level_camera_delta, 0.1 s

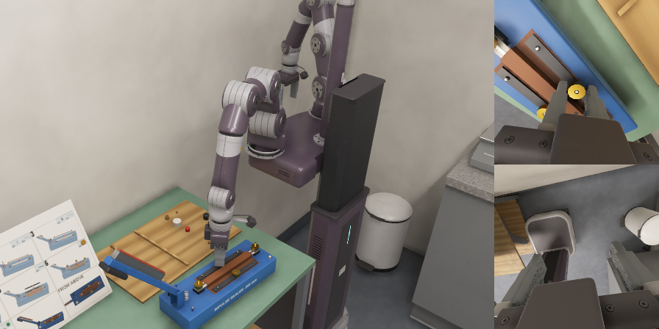R 206 874 2011, 0 100 0, 63 0 77, 94. L -31 1038 1181, 1 100 1, 6 -1 100, 27. Base. Camera 1127, 2 51 86, 100 -5 0

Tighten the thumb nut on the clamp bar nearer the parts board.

R500500500 L495501500500505500500 B500500500
